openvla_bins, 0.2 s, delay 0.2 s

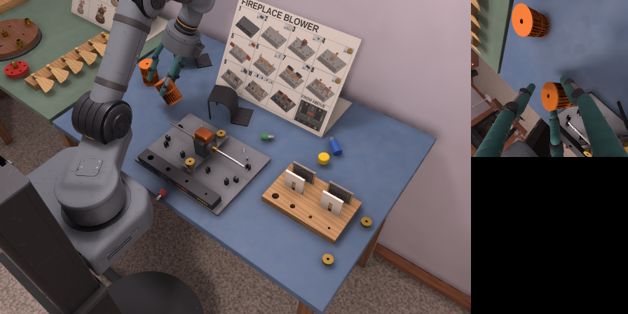R -229 -228 1303, -43 67 61, 67 -21 71, 64. Base. Camera 940, -3 -65 -76

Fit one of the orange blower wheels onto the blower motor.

121 138 121 104 167 104 107 128 128 128
